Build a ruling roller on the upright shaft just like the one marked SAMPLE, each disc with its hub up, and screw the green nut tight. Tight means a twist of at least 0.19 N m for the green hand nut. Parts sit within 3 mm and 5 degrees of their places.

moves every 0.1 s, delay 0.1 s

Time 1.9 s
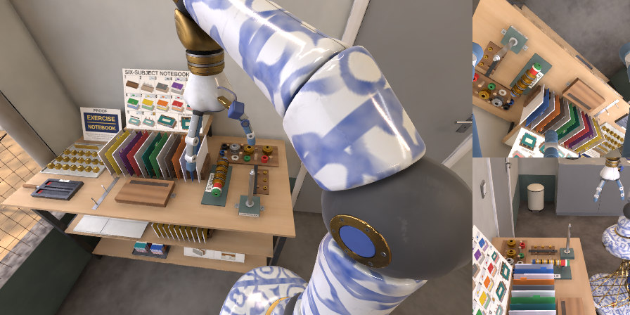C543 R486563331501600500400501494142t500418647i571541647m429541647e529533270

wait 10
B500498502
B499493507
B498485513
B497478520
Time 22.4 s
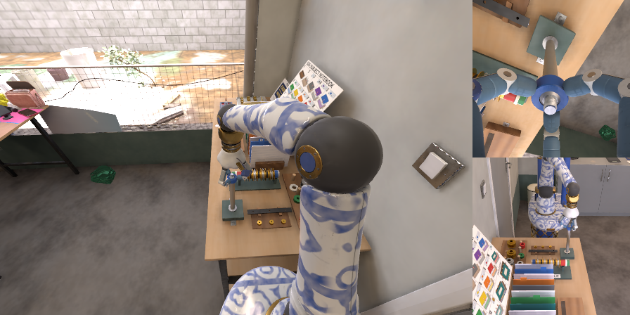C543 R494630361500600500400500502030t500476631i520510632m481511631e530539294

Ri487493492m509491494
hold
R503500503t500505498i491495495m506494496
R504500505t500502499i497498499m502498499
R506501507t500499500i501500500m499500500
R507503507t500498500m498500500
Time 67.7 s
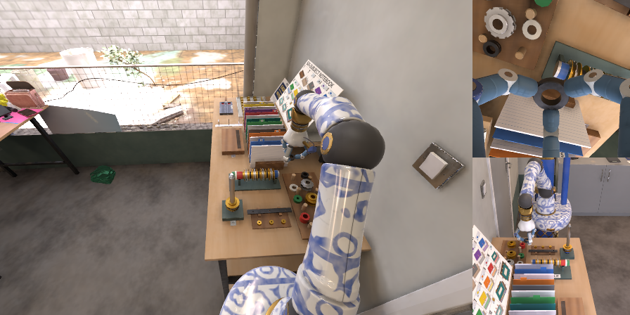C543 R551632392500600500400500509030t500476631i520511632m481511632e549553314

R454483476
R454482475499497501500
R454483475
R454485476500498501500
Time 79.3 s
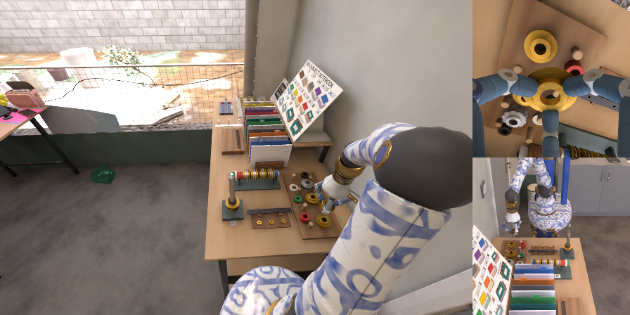C543 R579648348501600501400500503029t500476632i520510632m480511632e553539288

R456468507
R451473508
R449477508499499501500
R448480508
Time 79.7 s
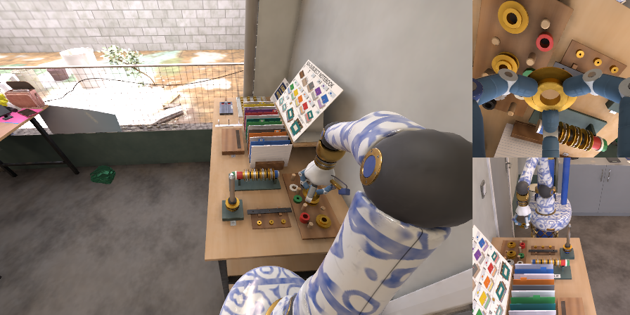C543 R561635351501600500400501503029t500476632i520510632m480511632e544535281

R448481508
R448481508i487495493
R449480508
R449482508
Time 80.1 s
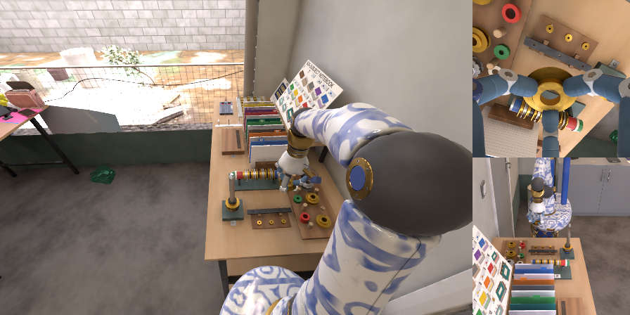C543 R539627354501600500400501502029t500476632i520510632m480511632e539534278

R448484508
R447488508
R446492508
R446497508
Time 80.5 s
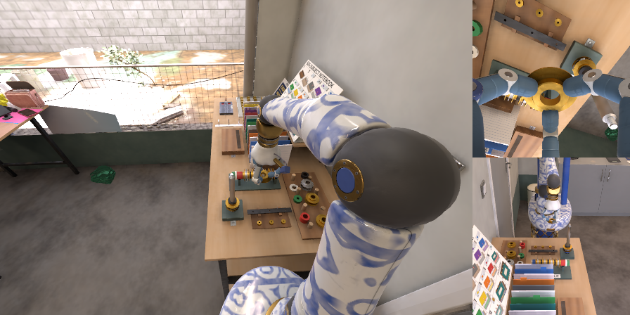C543 R517621357501600500400501502029t500476632i520510632m480511632e536535280

R448500508
R455503507
R466504505
R480503503
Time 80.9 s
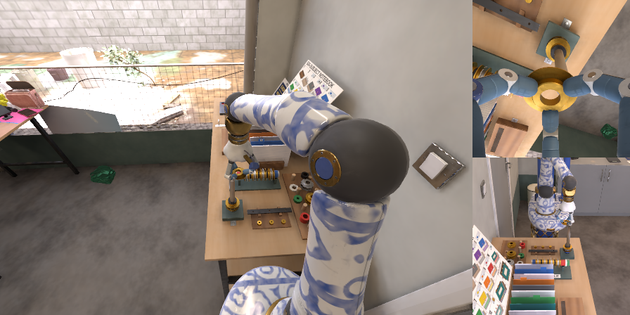C543 R497621360501600500400501502029t500476632i520510632m480511632e532537289

R492501501
hold
hold
R500500500
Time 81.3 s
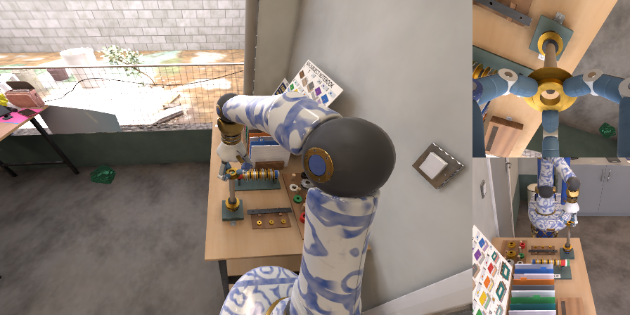C543 R494622361500600500400500502029t500476632i520510632m480511632e531538291

R500502501
R499504501
R500505500
R500506500
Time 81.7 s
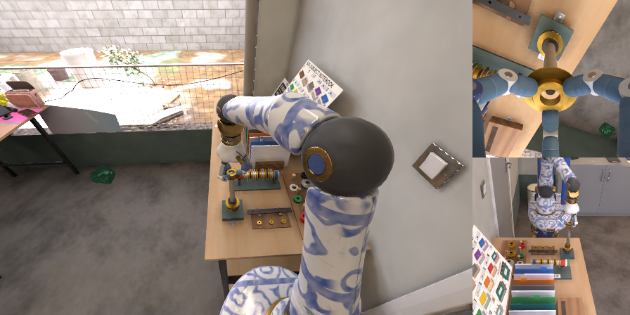C543 R493623361500600500400500502029t500476632i520510632m480511632e531538292

R501506500
R500506500i486496492m513495493
R500505500
R500505500
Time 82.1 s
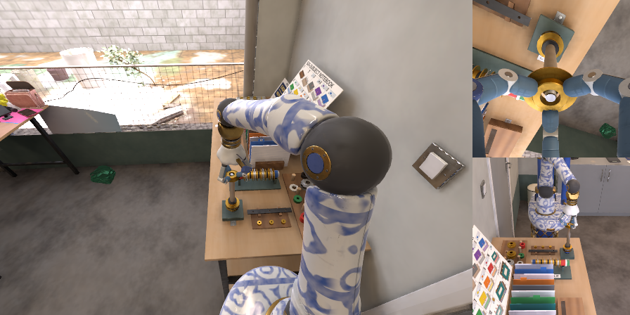C543 R493626361500600500400500502029t500477631i519511632m480511632e531539292

R500505500
R500505500
R500505500
R501505501
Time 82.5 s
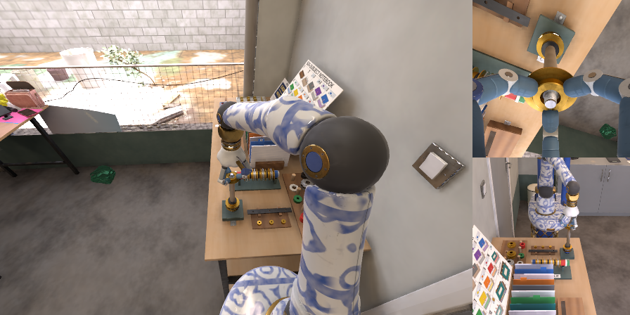C543 R493628361500600500400500502029t500477631i519511632m480511632e531539293

R502504503
R502503504
R502502503
hold
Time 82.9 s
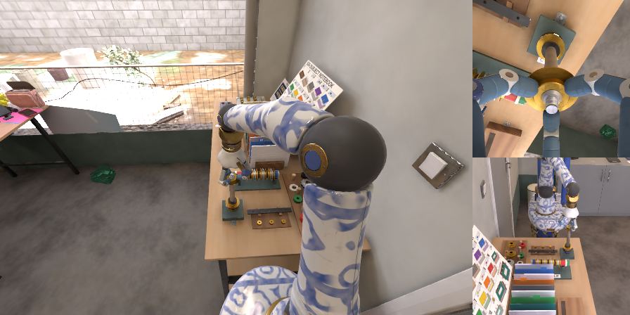C542 R494629362500600500400500502029t500477631i520511632m481511632e531540295

hold
hold
R503500505t500503498i492497496m507497496
R505501507t500501500i499499500m501500500
R506503508t500499500i499500500m499500500
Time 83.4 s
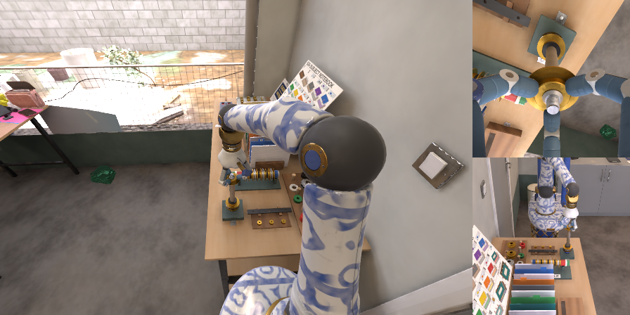C542 R494629362500600500400500502030t500478631i522513632m481512632e531540295

R506505507500500500500t500498500i499499499m497501500
R506506504t500496500i497498498m496501500
R507507502500500501500t500496500i496497498m497502500
R508509501500500506500t500495501i497497498m495502501
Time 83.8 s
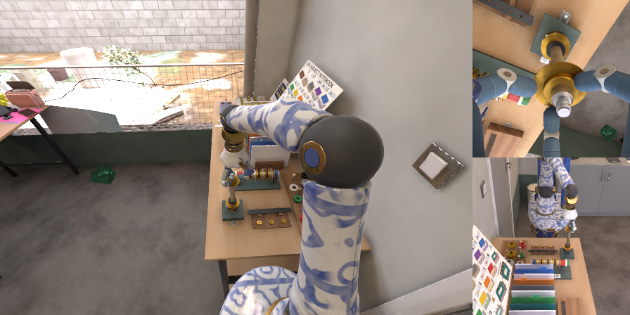C543 R496631363500600500400500502039t500475631i529517634m479512632e532540296

R507510501500500512500i495496497m496502501
R505513502501500517500
R503516502501500519500t500499501i493496496
R502518502501501520500i492497496
